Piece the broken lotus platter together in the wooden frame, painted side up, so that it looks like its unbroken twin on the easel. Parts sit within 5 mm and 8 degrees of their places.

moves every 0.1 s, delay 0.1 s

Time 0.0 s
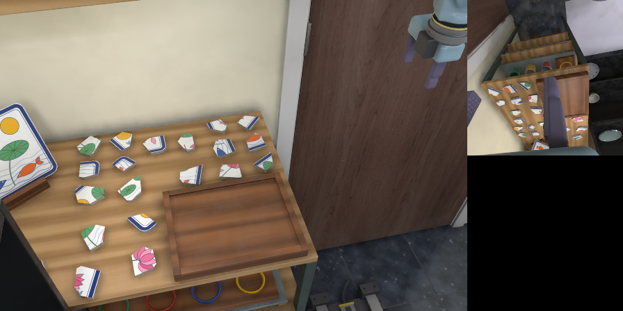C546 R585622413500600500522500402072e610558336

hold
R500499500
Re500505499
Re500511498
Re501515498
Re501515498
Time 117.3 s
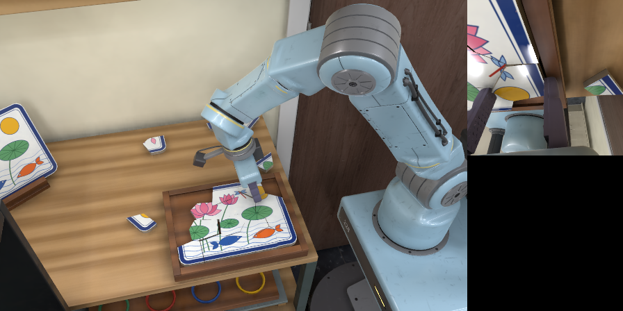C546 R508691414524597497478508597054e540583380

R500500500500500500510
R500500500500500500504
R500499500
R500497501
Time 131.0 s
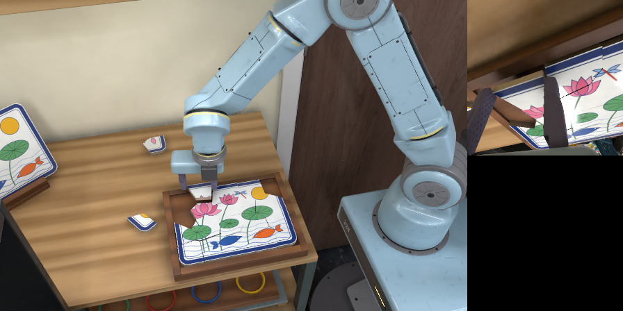C546 R486687407500600500600500501054e545580417

R499501500500499500500
R499503500
R499505499499499500500
R500505499
R502503499
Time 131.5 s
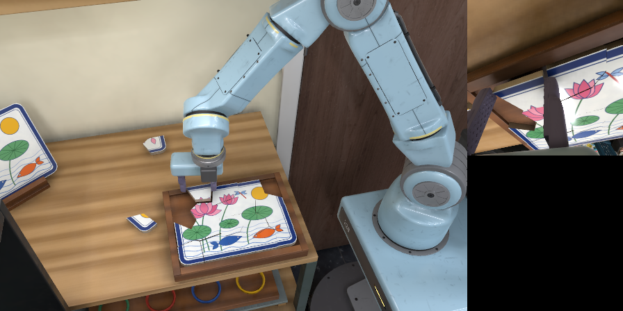C546 R485689407500600499600500503054e544581417

R503502498
hold
R500502500
R500502500500500496500
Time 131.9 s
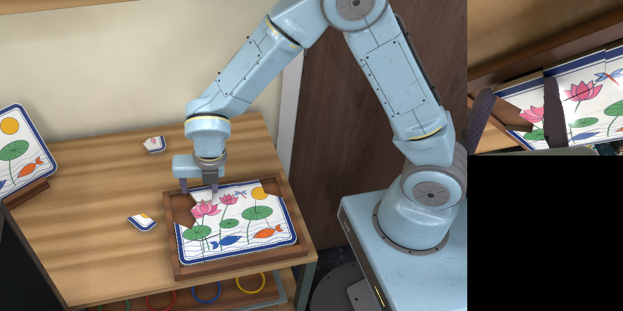C546 R486689406500600499600500503054e544581417

R500502500501500493500
R500501500501500495500
hold
hold
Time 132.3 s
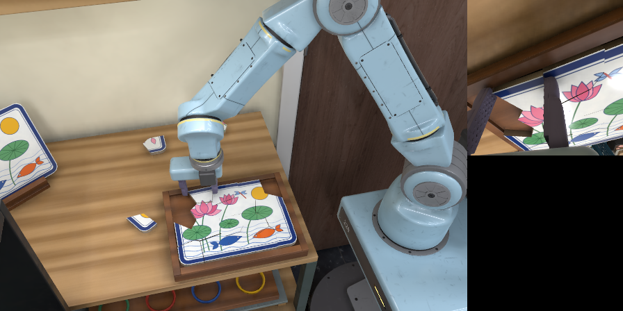C546 R486690406507600500600493503054e541583417

hold
R500500500500500500510
R500500500500500500504
R500499500
R500496500
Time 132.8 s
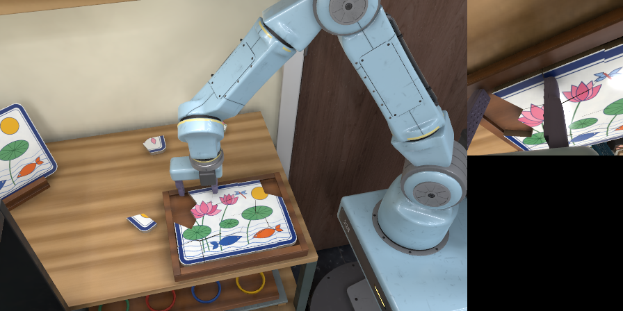C546 R486690406507600500600493503062e541583417

R501493503
R502490510502501500500
R503489523506503501500
R504490537510505501500
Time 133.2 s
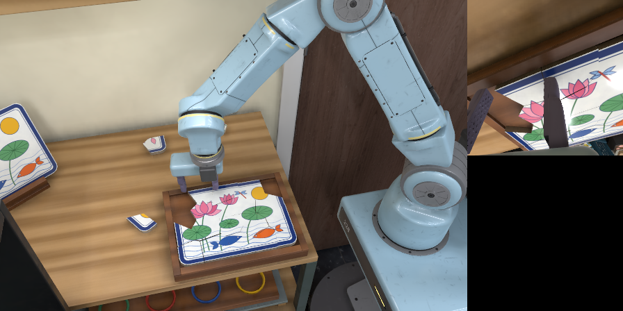C546 R487687409506600503600494501058e545581417

R505493549513506501503
R506497556515507501500
R507499560516507501500
R507500561517506500500
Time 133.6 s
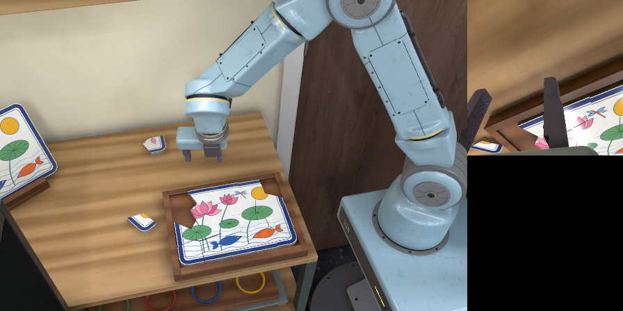C546 R489684428506598519600496492061e547579417

R507502561517506500500e494505506
R507503558516506500500
R506507551514506499500
R504514538511504499500
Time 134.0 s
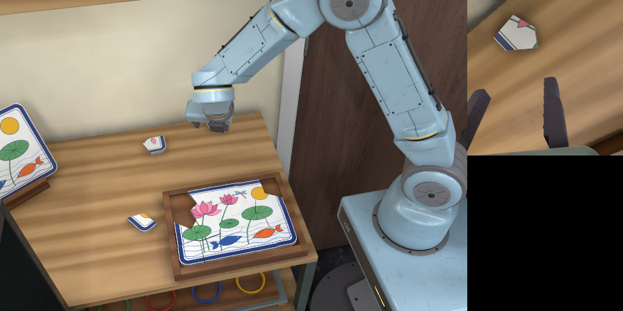C546 R493685455509591541598499482061e544581419

R502517524507502499500
R502514511504501500500
R500509503
hold
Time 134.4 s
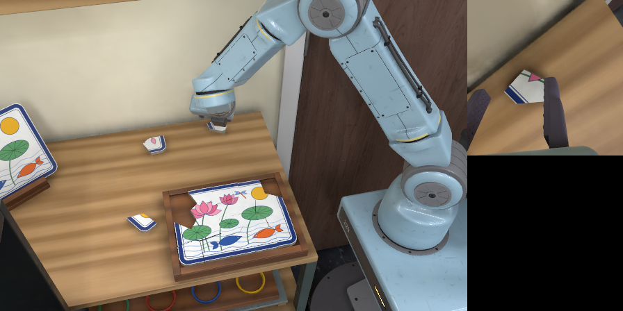C546 R494691466512585551597500477061e538586421

R500501500
hold
hold
R500505500
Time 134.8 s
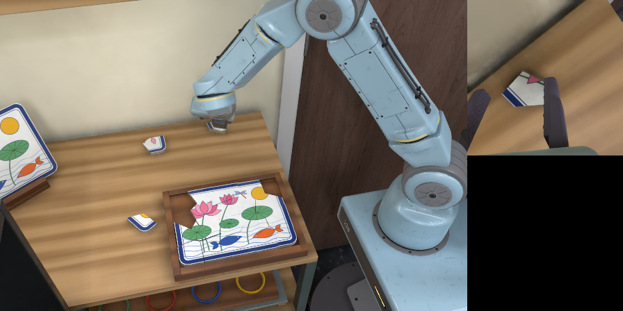C546 R494692466512585551597500477061e538587421

R500509499
R500510499
R500507500
R500504500
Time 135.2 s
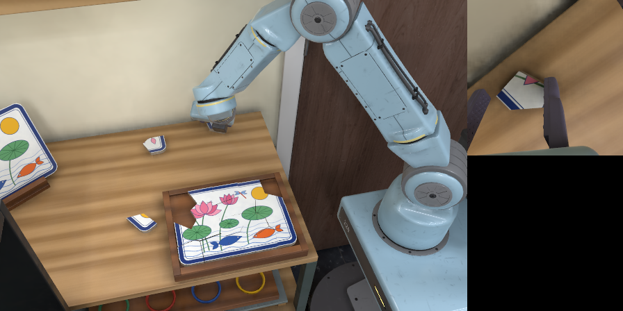C546 R494695466512585551597500477061e536588421

R500502500500500499488
hold
hold
hold
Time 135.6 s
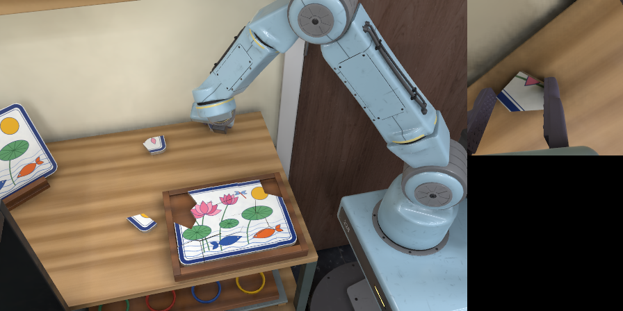C546 R494696466512585551597500477053e535589421

R500498500
R500493500500500501495
R500486500
R500479497
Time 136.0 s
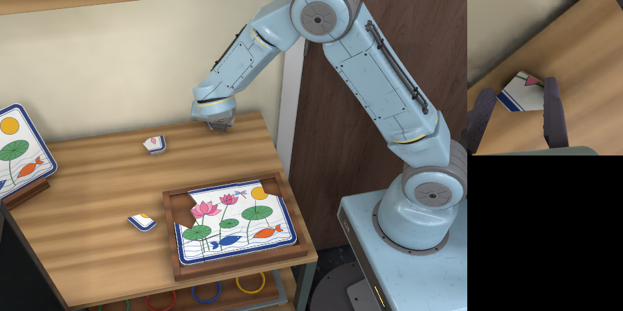C546 R494694466512585551597500477053e536588421

R498474491
R495478478500502499500
R493486466500503499500
R490493452500503500500
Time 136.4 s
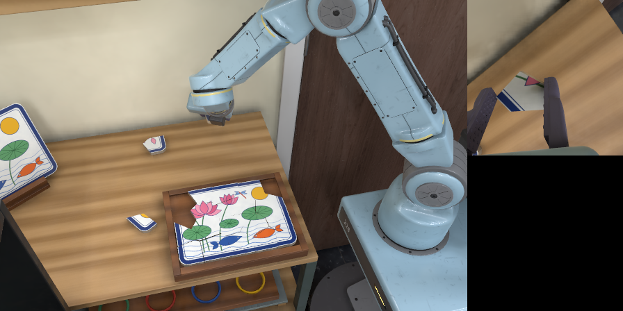C546 R493684459513585551597500475053e541583418

R489498444500503500500
R487500440500503500500
R487501440500503500500
R488500440500503500500
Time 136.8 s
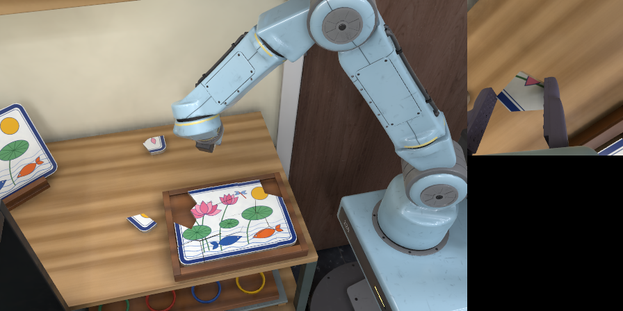C546 R487683435515585550596500471053e539583407

R487500440500504500500e489508479
R487500439499504500500e488509479
R488501441499503500500
R489503445500503500500
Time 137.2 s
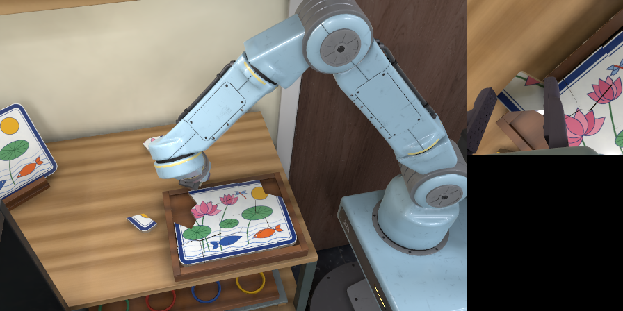C546 R482683408517586549594500466053e534586397

R490506452500503500500
R492507466
R495506480500501500500
R498504491
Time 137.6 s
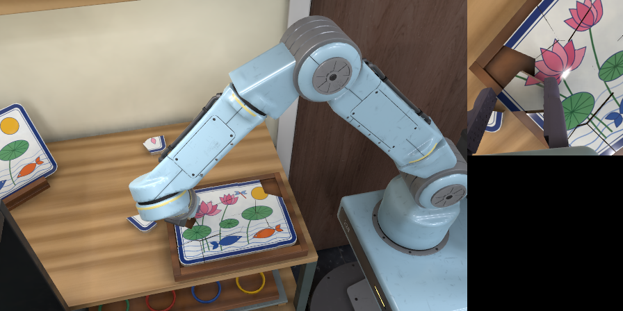C546 R478686390519585548593500463053e529591387

hold
R500500500
hold
hold
R500501501500500499500
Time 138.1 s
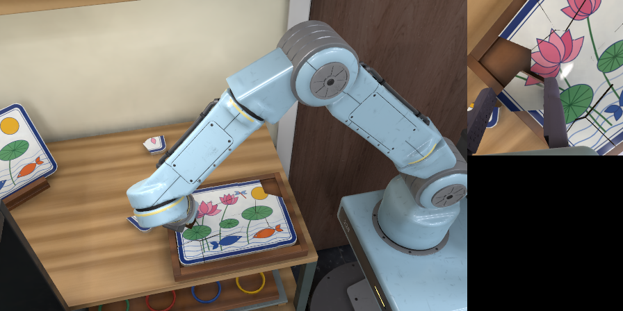C546 R477686389519585548593500463053e528592386

R500503501500499499500
R499505500
R500505499
R503504498
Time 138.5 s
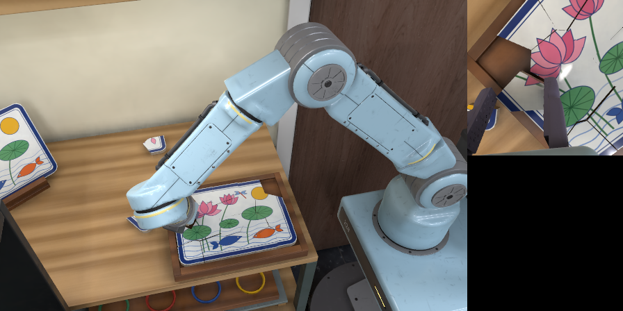C546 R477688389520585548593499463053e527593386

R505502496
R504500497
R501501499499500499500
R500501500498500496500
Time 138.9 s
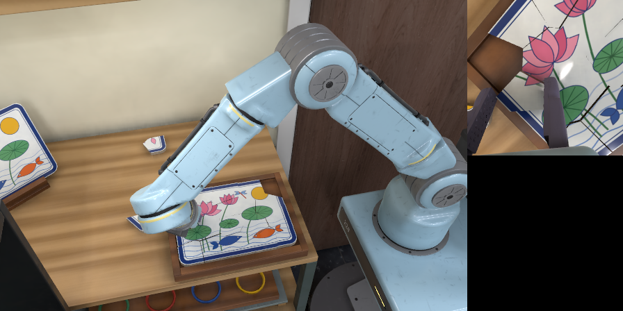C546 R479689388520585548593499464053e527593385

R500501500497500493500
R500501500498500495500
hold
hold
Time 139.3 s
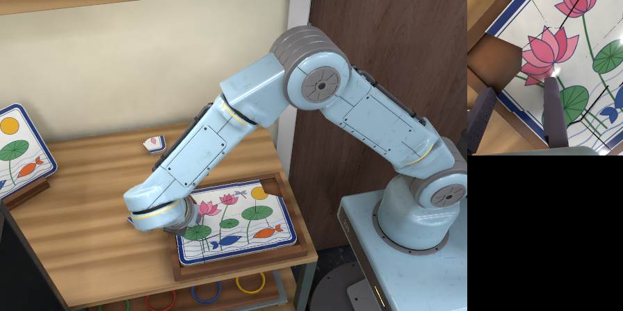C546 R479689388526585546593491464053e525595387

hold
R500500500500500500510
R500500500500500500503
R500499500
R500497500
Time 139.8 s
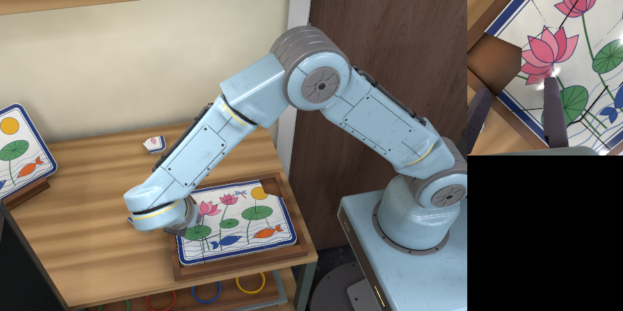C546 R479689388526585546593492464056e525595387

R500495500500499500485
R497493501500495500500
R491492502499488501500
R482492504498477502500
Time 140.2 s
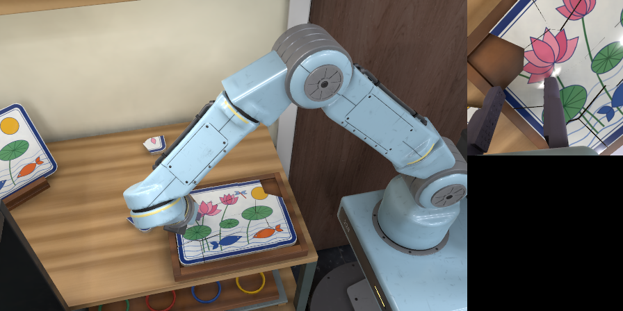C546 R478687388523585547595492469041e527593387

R476493506497467503500
R470496507496459503500
R467499507495455502500
R466502507494454501500
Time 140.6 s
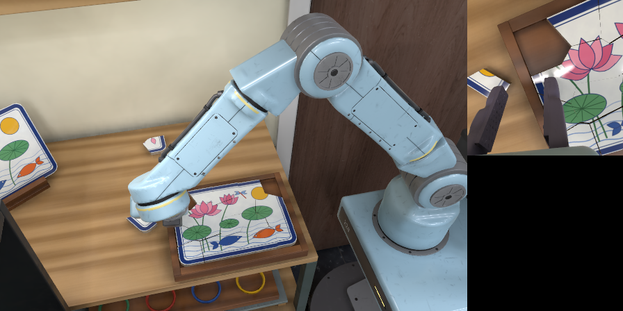C546 R468684390499588548599495513041e530590389

R468504507494456501500
R474510506495465501500e495504528
R481515505496475500500
R489517503498485500500
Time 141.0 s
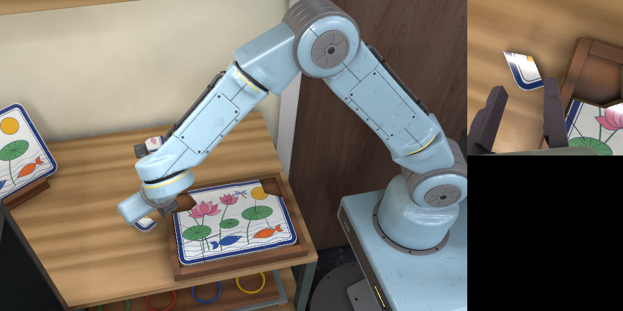C546 R455686393472591531573499569041e530590400

R496512501499494500500
R499507500
hold
hold
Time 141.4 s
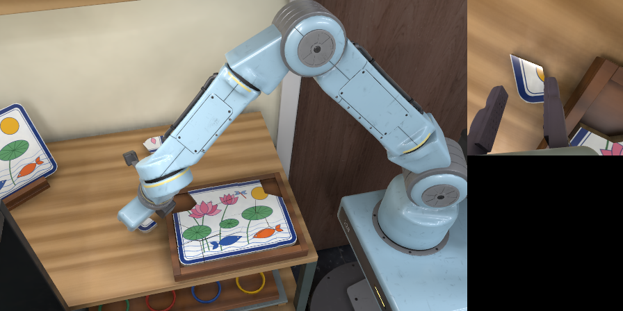C546 R452692394468591525562500578041e527593404

hold
R500505500500500501500
R500510500
R500510500
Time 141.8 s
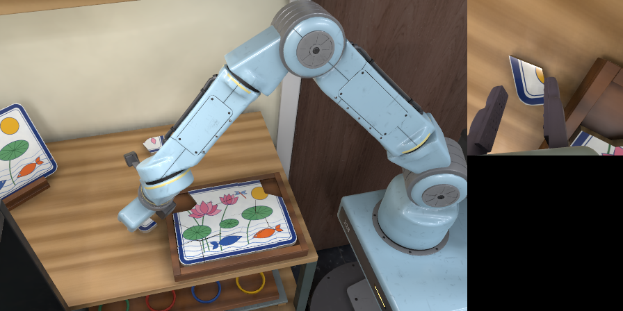C546 R452693394468591525562501578041e526593403

R500507500
hold
R500502500500500500489
R500500500
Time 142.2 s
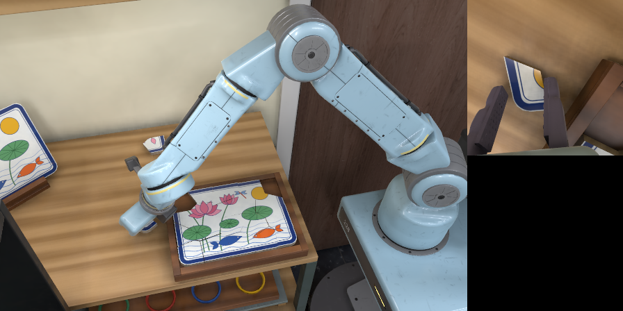C546 R452696394468591525562501578041e525594403

hold
hold
R500499500
R500493500500500500495
R501486500
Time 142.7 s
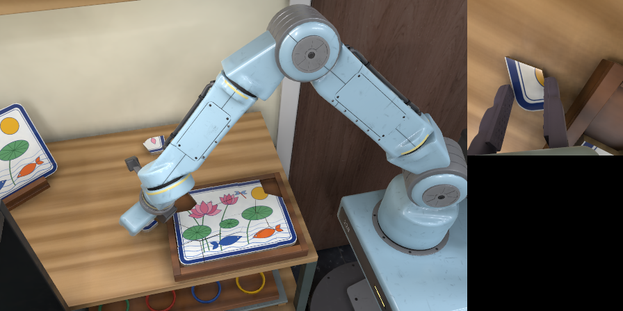C546 R452696394468591525562501578033e525594403

R502478500500502500500
R504475501500507500500
R509478502500516500500
R514485504500526500500
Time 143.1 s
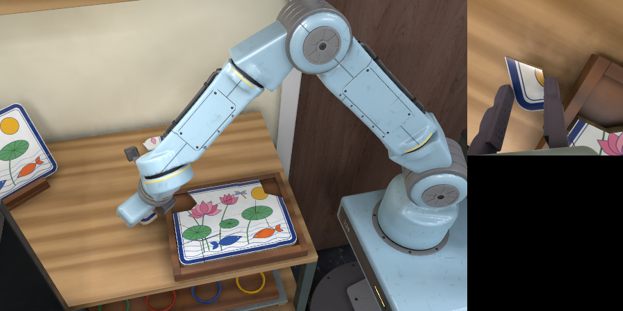C546 R453687394469591527566501575033e529590403

R520493505500535500500
R524498507501542500500
R526500507501545500500
R526500506500546499500
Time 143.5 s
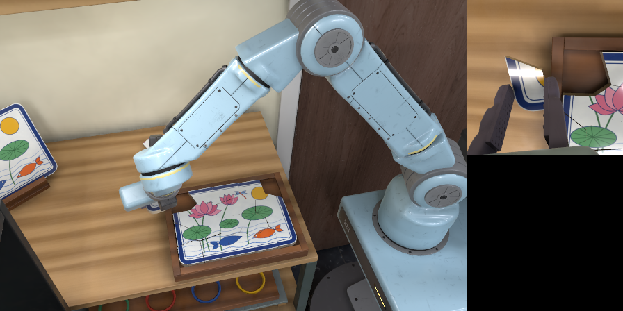C546 R461683396485591538594501534033e531588397

R527500506500546499500e497503499
R526500507500545500500
R526501508500545500500
R527500507500546500500
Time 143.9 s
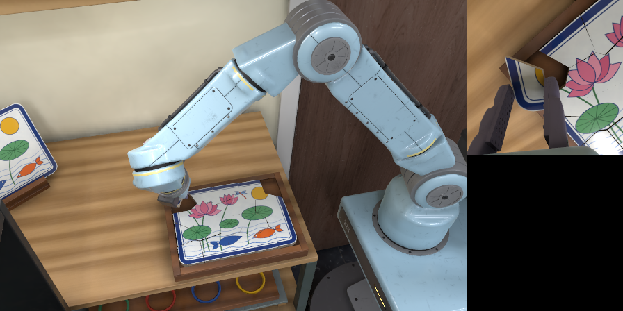C546 R473683399513591539594501466033e530589396

R527500507500546499500
R526500507500546499500
R526501507500545500500
R526500507500545500500
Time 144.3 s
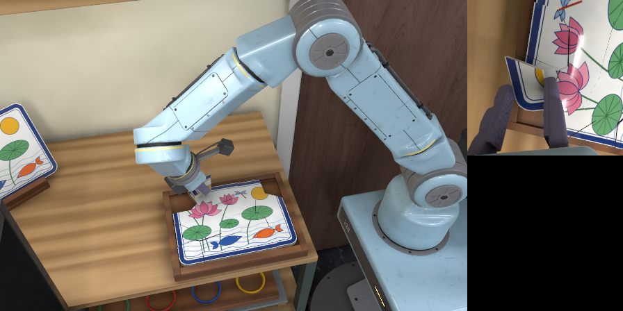C546 R484683402535591521550500413033e532588399

R526500507499545500500
R526500507499545500500
R527500507500545500500
R526499506500545500500
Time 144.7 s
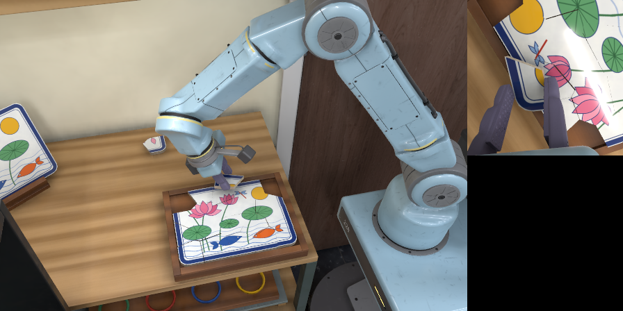C546 R496684405540591493483500402033e537584404

R526499506500545500500
R526500507500544500500
R524503507500541500500
R520505505500536500500
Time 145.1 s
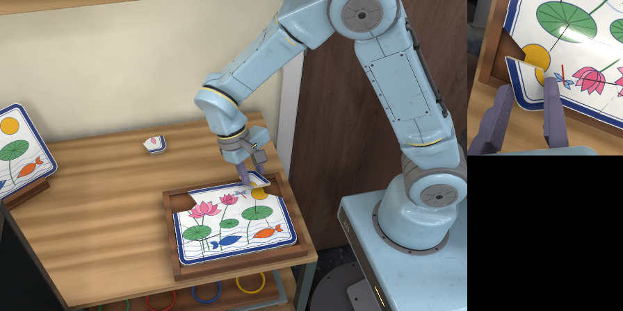C546 R508683407526591469424500435033e548577408

R515506504500527500500
R509506503500515500500
R503504501500507500500
R501501500
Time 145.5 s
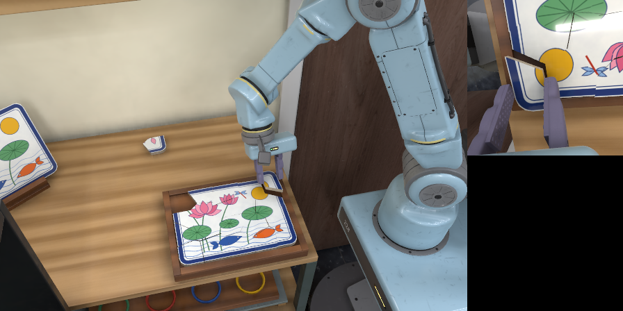C546 R514686409511591461404500471033e554574409

hold
hold
R500502500500501499500
R500503499500503498500
R500504499
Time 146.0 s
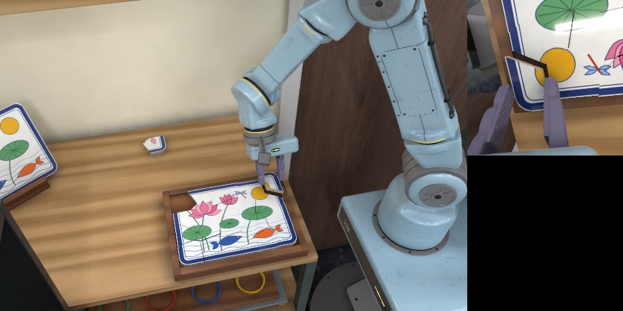C546 R515687409511591461403500474033e553575409

R500505499
R499504499
R499502498
hold
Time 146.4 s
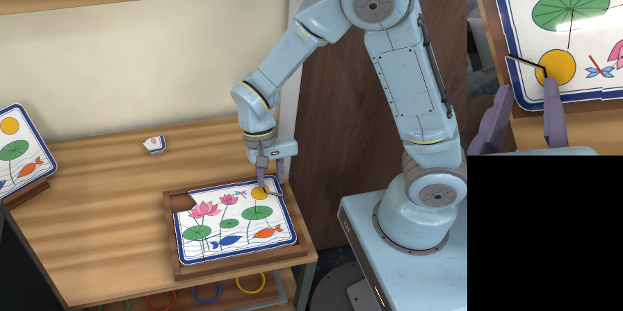C546 R514689409511591460403501476033e552575409

R500501499500500501500
R500502501498500506500
R501501501497500510500
R501500501498500508500
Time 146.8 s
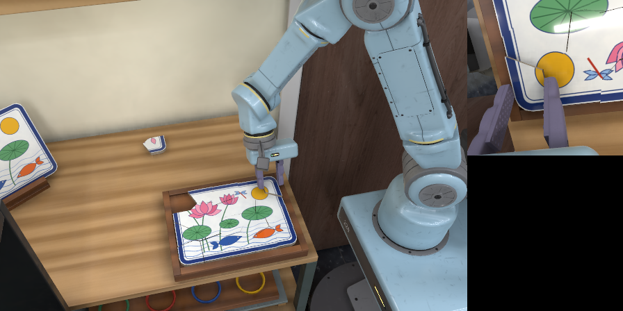C546 R514689408508591459403497476033e552575410

hold
R500500501
hold
R500500500500500500510
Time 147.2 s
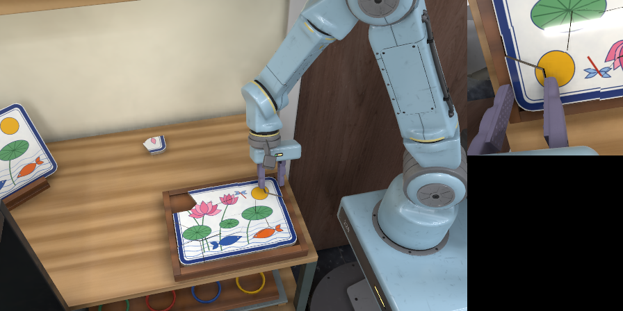C546 R515689409501591458403490476033e554574411

R500500500500500500504
hold
R500498500
R498495500500500500522
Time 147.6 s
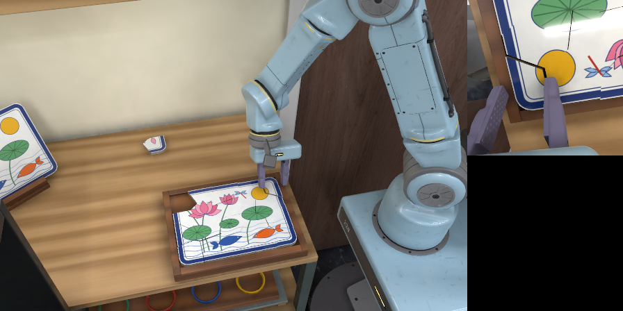C546 R515689409501591458403490476037e554574411

R493493502501496500500
R487492506503490500500
R476492513505482501500
R464493520507474502500
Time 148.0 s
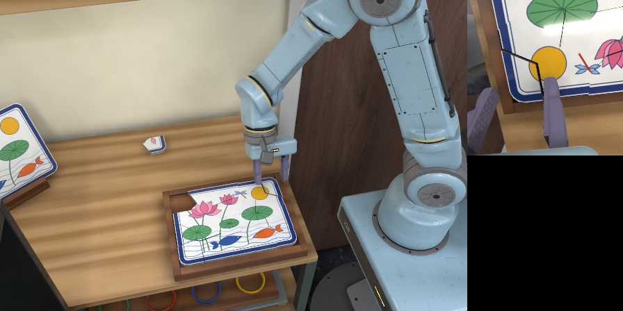C546 R511686411505592461407491466059e553575410

R454496525509466503500
R450499526509463504500
R447500527509461506500
R447501528508461507500
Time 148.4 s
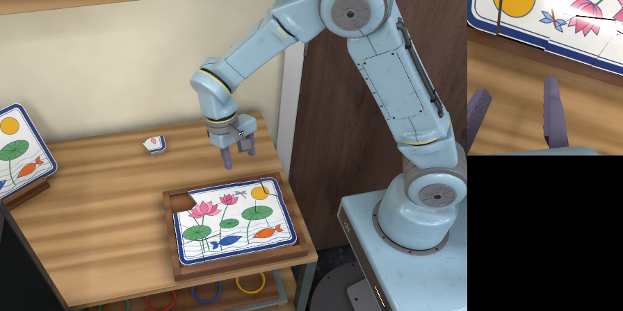C546 R490684422516596479437494423059e539583412

R448501528506462509500
R447502528505461510500
R449504527504462510500
R453507525502466510500
